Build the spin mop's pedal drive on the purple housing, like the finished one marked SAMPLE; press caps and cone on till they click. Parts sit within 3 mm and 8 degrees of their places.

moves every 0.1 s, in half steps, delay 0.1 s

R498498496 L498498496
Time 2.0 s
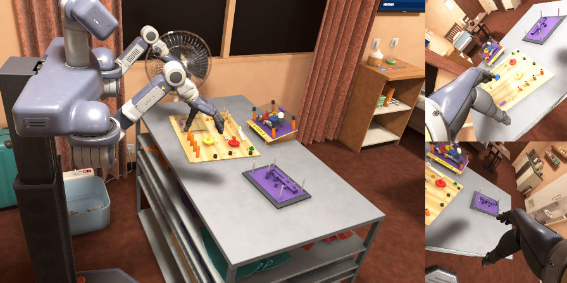C531 R511656531500600500598500520096t515488623i521606624m504606625r487607622l472604602e432658511 L478657630500600500402500480096t515512623i521394624m504394625r487393622l472396602e402661611

Rm500498500
Ri498500500m500481499r500489501l500498501
Ri496500500m500456485r500458494l502476507
Ri495500500m502446462r502437467l506446496
Rm502460457r503451448l507440468
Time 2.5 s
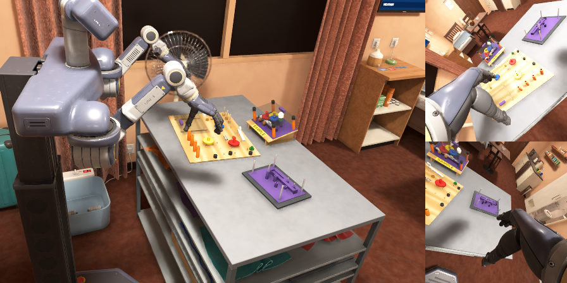C531 R511656531500600500598500520080t515488623i517606624m504560608r488561612l474575609e432658511 L478657630500600500402500480096t515512623i521394624m504394625r487393622l472396602e402661611

R498500499i498500500m502484470l505463455
Rl501490466
Rm500499494l500500486
Rm500500496r500500498l500502495
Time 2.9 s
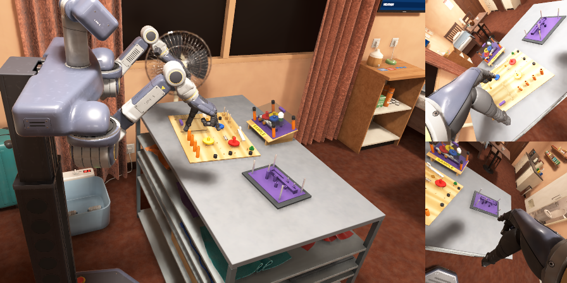C531 R511656531500600500598500520072t515488623i515605624m506544578r490540571l479538564e432658511 L478657630500600500402500480096t515512623i521394624m504394625r487393622l472396602e402661611

R498492496m500500497r500501496l500501497 L498492499
R498480496e500482500 L498480499e500482500
R499466497r500500498e498466499 L499466497e499468497
R498464496r500500499e498464499 L498462496e499464497
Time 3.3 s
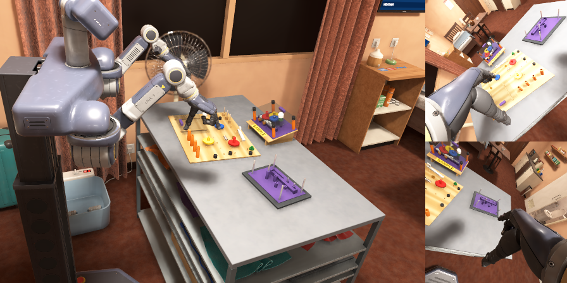C531 R511653531500600500598500520072t515488623i515606624m506544575r490540567l478539560e432654511 L478654630500600500402500480096t515512623i521394624m504394625r487393622l472396602e402657611

R498474496e500476500 L498474496e498476499
L498488496
hold
hold
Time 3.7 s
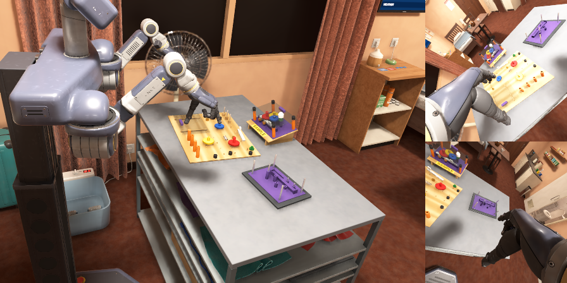C531 R511649531500600500598500520072t515488623i515606624m506544575r490540566l478539560e432651511 L478650630500600500402500480096t515512623i521394624m504394625r487393622l472396602e402654611

hold
hold
B500500501
B501501506
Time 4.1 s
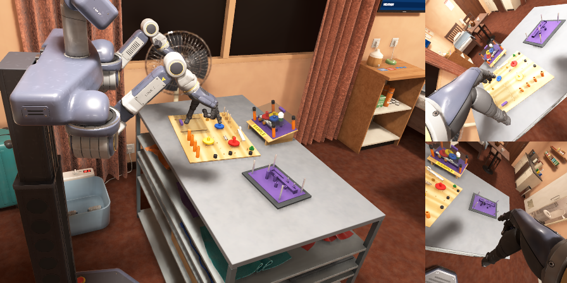C531 R511649531500600500598500520072t515488623i515606624m506544575r490540566l478539560e432651511 L477650630500600500402500480096t515512623i521394624m504394625r487393622l472396602e401654611

B503504514
B506506524
B508508533
B510510541
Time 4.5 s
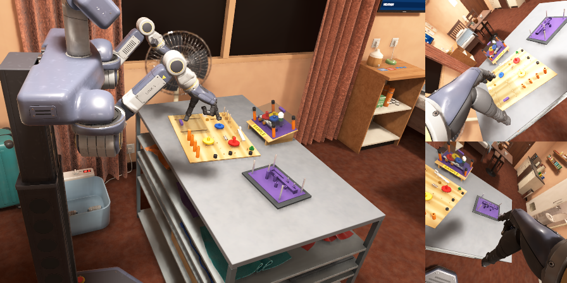C531 R510649540500600500596500526072t515488623i515606624m506544575r490540566l478539560e433651516 L470650637500600500404500474096t515512623i521394624m504394625r487393622l472396602e395654613

B511512549
B513514556
B514516562
B515518568
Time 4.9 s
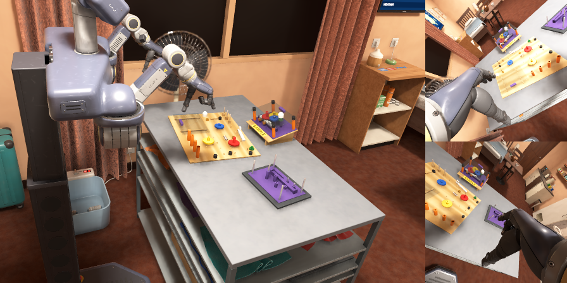C531 R505649563500600500591500542072t515488623i515606624m506544575r490540566l478539560e432651526 L449650652500600500409500458096t515512623i521394624m504394625r487393622l472396602e379654615

B516519573
B517519576
B517520579
B517521581
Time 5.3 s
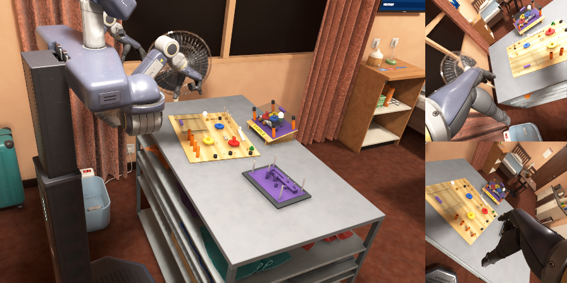C531 R491649592500600500579500561072t515488623i515606624m506544575r490540566l478539560e429651539 L416650666500600499421500438096t515512623i521394624m504394625r487393622l472396602e357654614

B518521582
B518521581
B518520580
B517519577
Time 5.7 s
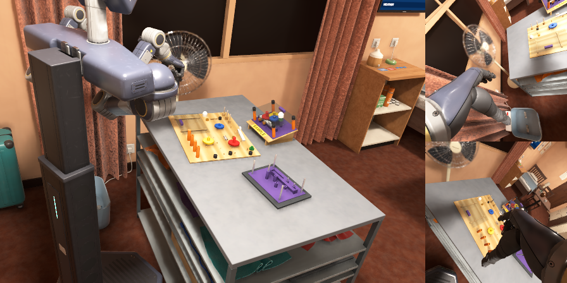C531 R466649622500600499559500581072t515488623i515606624m506544575r490540566l478539560e422651553 L374650672500600499441500419096t515512623i521394624m504394625r487393622l472396602e333654608

B516519573
B515518569
B514516564
B513514558
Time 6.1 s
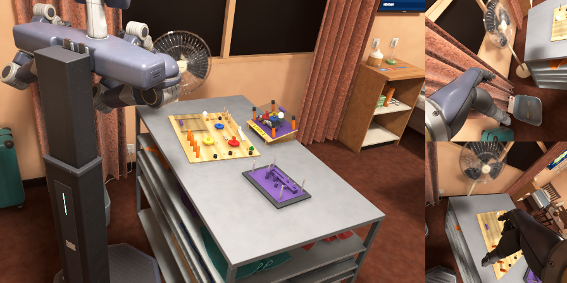C531 R445649637500600500543500590072t515488623i515606624m506544575r490540566l478539560e413651562 L345650670500600500457500410096t515512623i521394624m504394625r487393622l472396602e315654597

B511513550
B510511542
B508508534
B506506526
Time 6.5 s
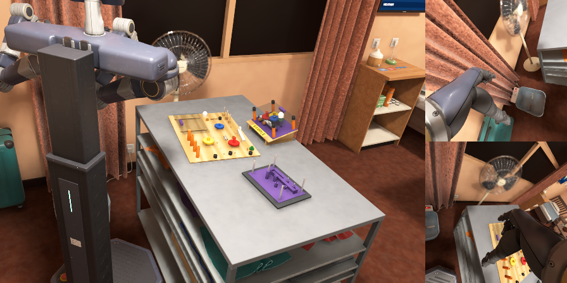C531 R427649646500600500530500595072t515488623i515606624m506544575r490540566l478539560e407651567 L324650665500600500470500405096t515512623i521394624m504394625r487393622l472396602e305654589

B504504517
B502502508
hold
hold
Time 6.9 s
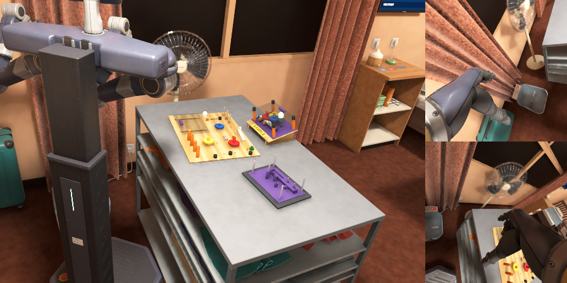C531 R424649647500600500528500596072t515488623i515606624m506544575r490540566l478539560e405651569 L321650664500600500472500404096t515512623i521394624m504394625r487393622l472396602e303654587

hold
hold
E499500
E486503
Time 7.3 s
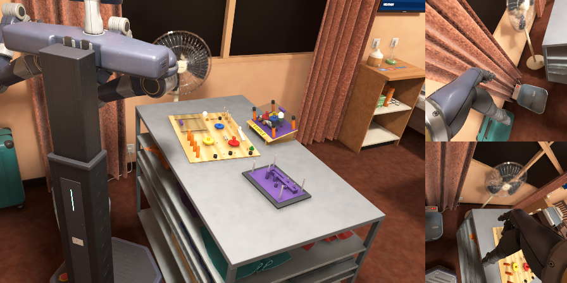C531 R424649647500600500528500596072t515488623i515606624m506544575r490540566l478539560e405651569 L321650664500600500472500404096t515512623i521394624m504394625r487393622l472396602e303654587

E459507
E425514
E397519
E382521
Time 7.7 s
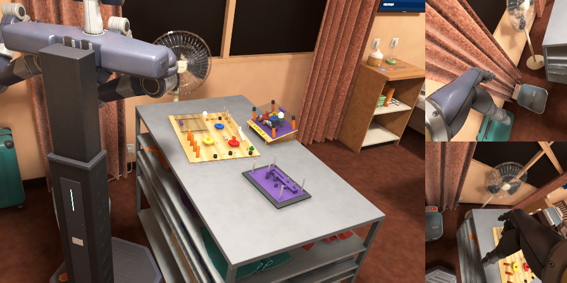C531 R424649647500600500528500596072t515488623i515606624m506544575r490540566l478539560e405651569 L321650664500600500472500404096t515512623i521394624m504394625r487393622l472396602e303654587

E386520
E408516
E443511
hold
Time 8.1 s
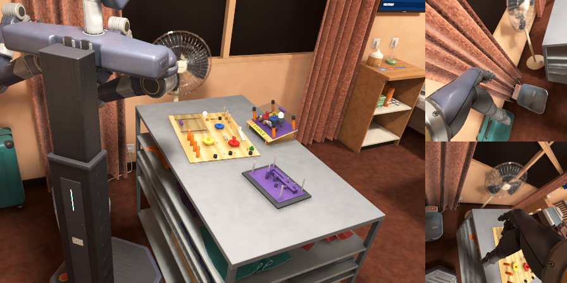C531 R424649647500600500528500596072t515488623i515606624m506544575r490540566l478539560e405651569 L321650664500600500472500404096t515512623i521394624m504394625r487393622l472396602e303654587

hold
hold
hold
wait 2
R516476495500498500500t500504501i500496501
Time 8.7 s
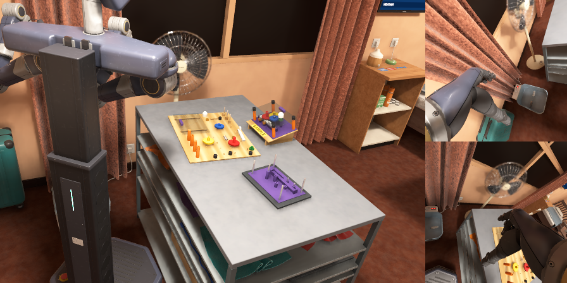C531 R424649647500600500528500596072t515488623i515606624m506544575r490540566l478539560e405651569 L321650664500600500472500404096t515512623i521394624m504394625r487393622l472396602e303654587

R536458496499494498500t500512501i500489501
R564486495499488496500i500488501
R588530495499482496500t500511499i500487494
R597552493499480496500t500510494i500487487e523530521
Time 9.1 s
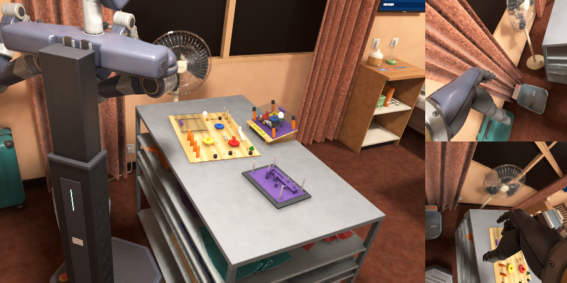C531 R434646647502600499522500598054t515499624i515593625m506544575r490540566l478539560e407650574 L321650664500600500472500404096t515512623i521394624m504394625r487393622l472396602e303654587

R598552492501480494500t500513486i500487483e524524522
R597552493501480494500t501511484i501489489
R597552493500480493500t501510488i502490495
R597552493500480493500t501512494i501490499
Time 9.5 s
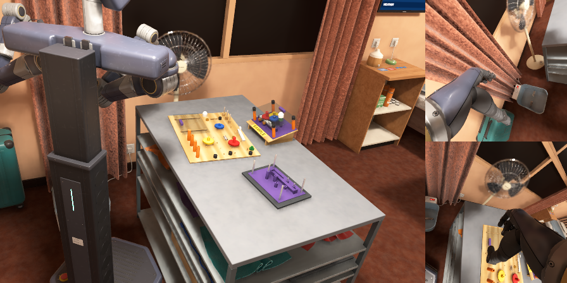C531 R455657646506600500506500600030t516515610i516575608m506544575r490540566l478539560e413656581 L321650664500600500472500404096t515512623i521394624m504394625r487393622l472396602e303654587

R597552493501480494500i501495500
R597552493501482494500t500503500i500496500e550520541
R597552493501482494500e551516542
R596552492501480494500t500499500i500499500e558518542
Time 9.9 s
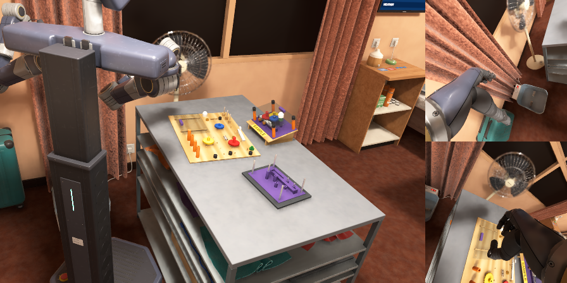C531 R479670645511599501490500600017t517523606i517567608m506544574r490540566l478539560e424660590 L321650664500600500472500404096t515512623i521394624m504394625r487393622l472396602e303654587

R596552492501480494500t500503500e564520540
R597552493501480494500e569518536
R597552493501480494500t500502499i500497499m500500499r500500499l501500499e572518534
R598552492504482495500t501502500i500499500m501500500r499500500l501500500e576516529
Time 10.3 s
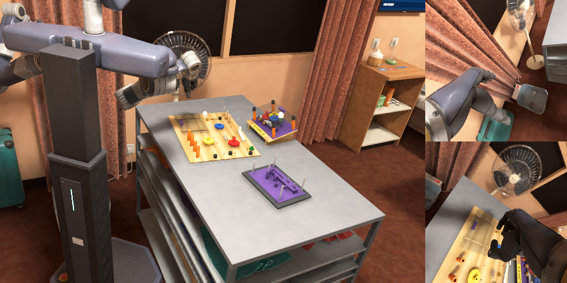C531 R498680645514599503477501597014t517526606i517567608m506544574r490540566l478539560e439664598 L321650664500600500472500404096t515512623i521394624m504394625r487393622l472396602e303654587

R598552492504482495500t501503499i501497499m500500499r500500499l500500499e578516525
R597552493502480493500t501501500i500501500m500500501r500500501l500499500e580512521
R596552492502480493500r501500500l501500500e582510517
R596552492504482495500t500499501r500500501l501500500e585508512
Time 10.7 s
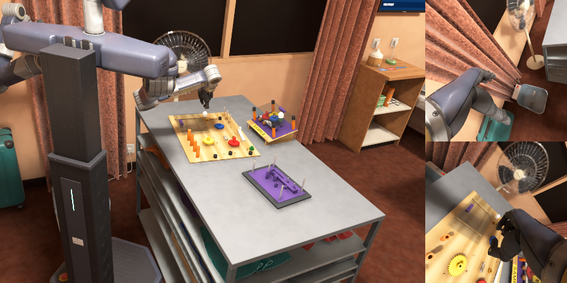C531 R519692644517598507463500593011t518528606i518566607m506544574r490540566l479539559e457667603 L321650664500600500472500404096t515512623i521394624m504394625r487393622l472396602e303654587

R597552493504482495500e588504508
R597552493504480495500e590500504
R596552492504480495500e592498500
R591552493504482495500e590496494
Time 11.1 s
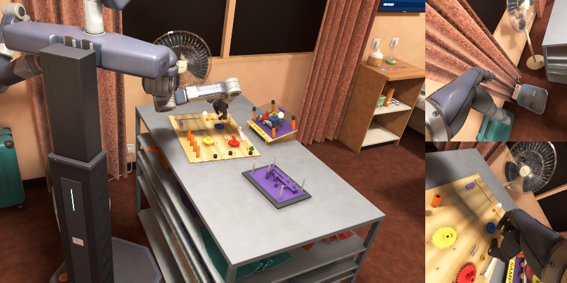C531 R540704643519598511449500586013t518527607i518567607m506544575r490540567l479539559e477667604 L321650664500600500472500404096t515512623i521394624m504394625r487393622l472396602e303654587

R582552494504484495500e582494487
R556550496502490496500e557498486
R526546495e528504487
R508526497502498499500e507504492
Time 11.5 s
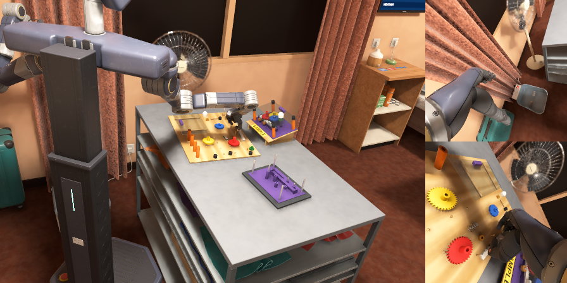C531 R555715642520597515441500581013t518527607i518567607m506544575r490540567l479539559e490667601 L321650664500600500472500404096t515512623i521394624m504394625r487393622l472396602e303654587

hold
hold
hold
hold
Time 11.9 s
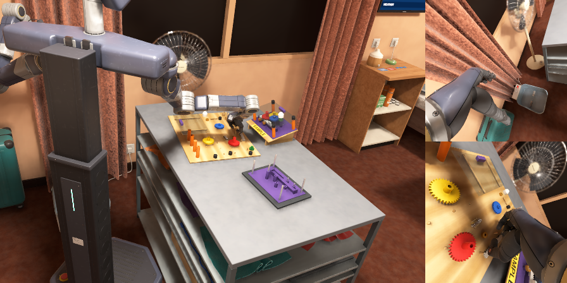C531 R555717642521597515441500580013t518527607i518567607m506544575r490540567l479539559e490667601 L321650664500600500472500404096t515512623i521394624m504394625r487393622l472396602e303654587

hold
hold
R499500498
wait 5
R502498496
hold
hold
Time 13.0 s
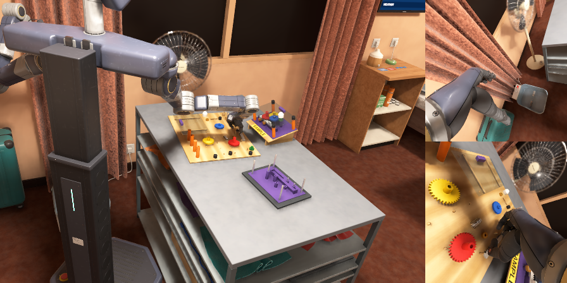C531 R555718642520597515441500580013t518527607i518567607m506544575r490540567l479539559e490667601 L321650664500600500472500404096t515512623i521394624m504394625r487393622l472396602e303654587

hold
R503518500500504500500
R503538500500508500500
R500544500500510500500
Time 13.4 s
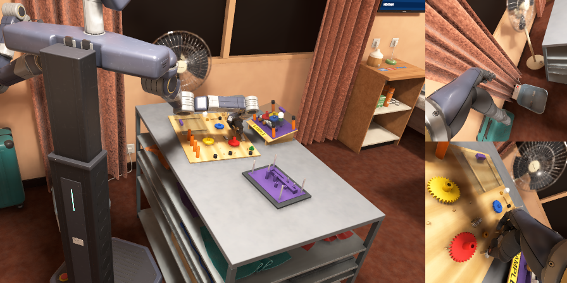C531 R556722642521597515443500582013t518527607i518567607m506544575r490540567l479539559e490668600 L321650664500600500472500404096t515512623i521394624m504394625r487393622l472396602e303654587

R500538500500510497500
R500522500
hold
hold
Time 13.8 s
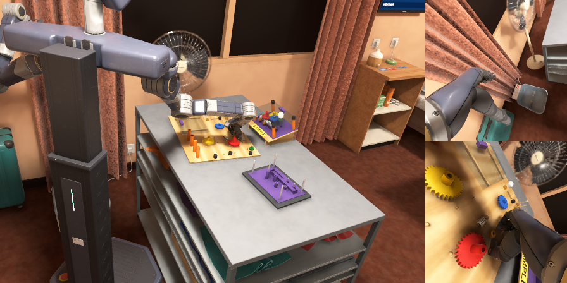C531 R556727643523596514447501585013t518527607i518567607m506544575r490540567l479539559e489670599 L321650664500600500472500404096t515512623i521394624m504394625r487393622l472396602e303654587

hold
R500502497
R500506497
R500508497
R500510497
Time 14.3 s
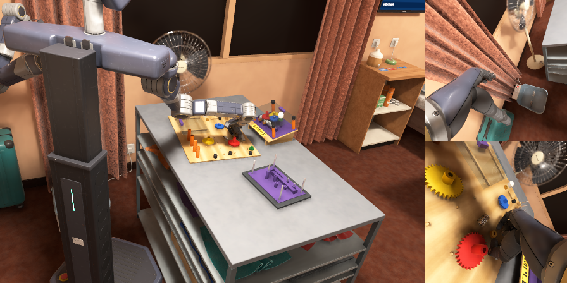C531 R556728643523596514447501585013t518527607i518567607m506544575r490540567l479539559e489671598 L321650664500600500472500404096t515512623i521394624m504394625r487393622l472396602e303654587

R500510497
R500508497
R502508499
R502510499
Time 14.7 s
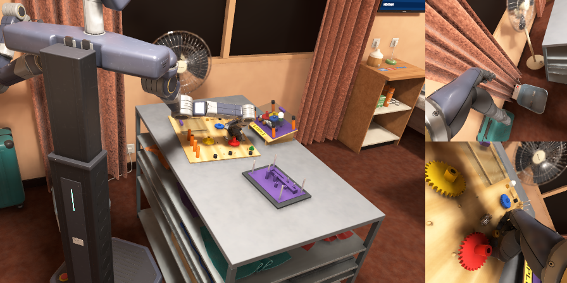C531 R556730643523596514447500585013t518527606i518566607m506544575r490540567l479539559e489671598 L321650664500600500472500404096t515512623i521394624m504394625r487393622l472396602e303654587

R500500497
R500498497i500501501
Ri500501501
hold
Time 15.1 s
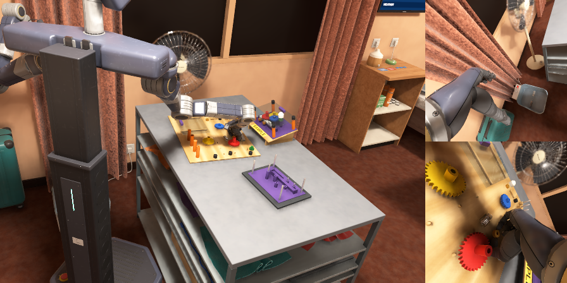C531 R556730643523596514447501585013t518527606i518567607m506544575r490540567l479539559e489671598 L321650664500600500472500404096t515512623i521394624m504394625r487393622l472396602e303654587

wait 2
Rt500503500i500498501
Rt500505500i500496501
Ri500495501
Rt500503500i500495500
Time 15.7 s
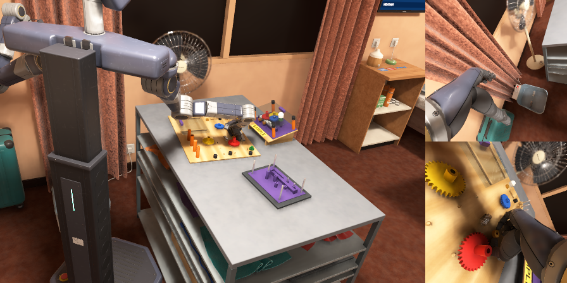C531 R555730643523596514447500585007t518531607i518564608m506544575r490540567l479539559e489671598 L321650664500600500472500404096t515512623i521394624m504394625r487393622l472396602e303654587

Ri501495500
Ri500499500
Rt500499499i500498499m500500499r500500499
Rt500502498i500496498m500500497r500500497l500500498
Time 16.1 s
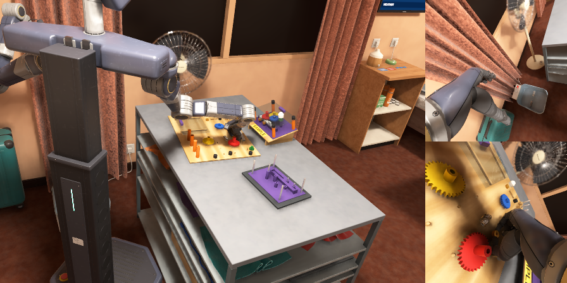C531 R555729643523596514447501585005t517532607i518561608m506544575r490540567l479539559e489671598 L321650664500600500472500404096t515512623i521394624m504394625r487393622l472396602e303654587

Ri501496498l500500497
Rt501505498i501495498m500500497r500500497
Rm500500497r500500497l501500497
Rm500500497r500500497
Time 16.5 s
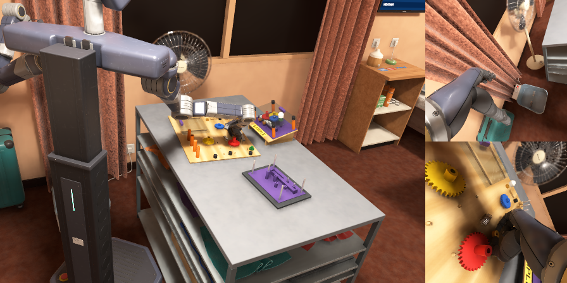C531 R556730643523596514447501585004t518533606i518560607m506544571r490540563l479539557e489671598 L321650664500600500472500404096t515512623i521394624m504394625r487393622l472396602e303654587

Rt500502499i500496499m500500497r500500497l501501498
Rt500501500i500497500m500500497r500500497l500501498
R502478496r500501499
R504450492r499502499
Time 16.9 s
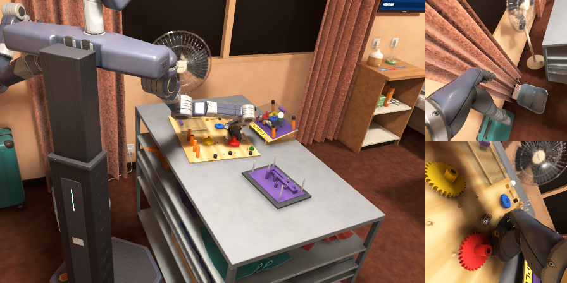C531 R555729643523596514447501585004t518533606i518560608m506544567r490540559l479540554e489671598 L321650664500600500472500404096t515512623i521394624m504394625r487393622l472396602e303654587

R519440469501506502500r499501500l500500501
R537450438500512503500i501497498m500500501
R547464418500514500500i501496498
R552474412500516500500i501497498e533494491
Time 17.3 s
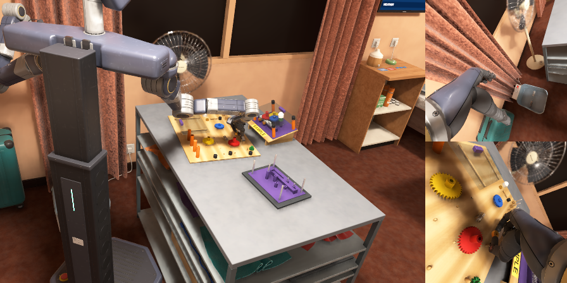C531 R561718634523597512452500588004t518532606i518560608m506544567r490541560l479540554e492670598 L321650664500600500472500404096t515512623i521394624m504394625r487393622l472396602e303654587

R555480410500518500500e540490490
R555480410500516500500
R551480411498516501500r500500501
R551480411498516501500
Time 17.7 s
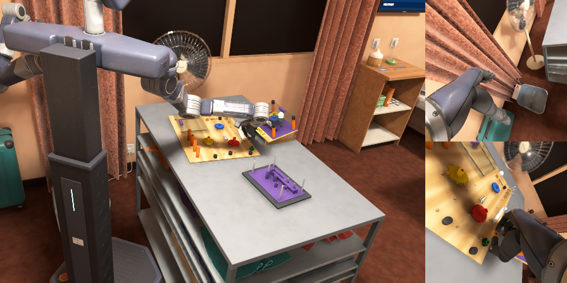C531 R573713614524596510463500593004t518532606i519560608m506544567r490541560l479540554e501668595 L321650664500600500472500404096t515512623i521394624m504394625r487393622l472396602e303654587

R553480409500516500500
R553480409500516500500
R554480411500518500500e554480473
R554480411500518500500e556476469
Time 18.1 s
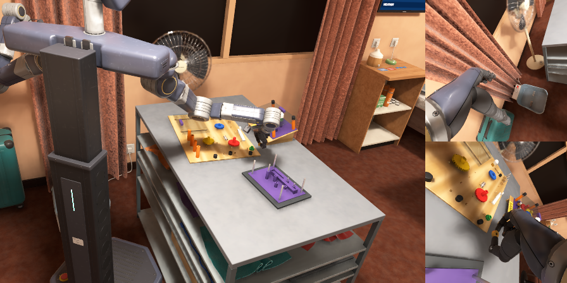C531 R584709595525597506474500597004t518532606i519560608m506544567r490541560l479540554e513665588 L321650664500600500472500404096t515512623i521394624m504394625r487393622l472396602e303654587

R554480411500516500500e556478461
R551482411500516500500e554478455
R551482411500518500500
R553482409500518500500
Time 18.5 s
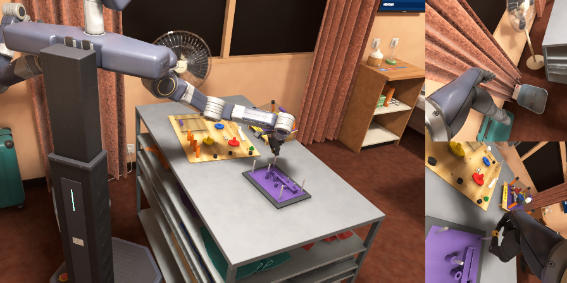C531 R596705576525597504487500599004t518532606i519560608m506544567r490541560l479540554e525660579 L321650664500600500472500404096t515512623i521394624m504394625r487393622l472396602e303654587

R553484409500516500500
R553484409499516498500
R550492413499516498500
R545502420500516500500
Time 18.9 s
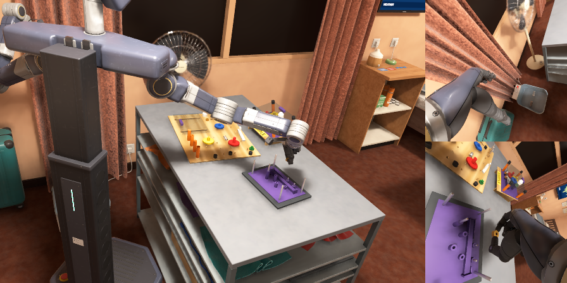C531 R607702556525597500500500600004t518532606i519560608m506544567r490541560l479540554e535655564 L321650663500600500472500404096t515512623i521394624m504394625r487393622l472396602e303654587

R530518443502510499500t500502499i500496499r500501499
R513532473500504497500t500503498i500496498m500500499l500501499
R502528493499502498500m500501498r500501498
Rt500501499i501497498m500501499r500500499
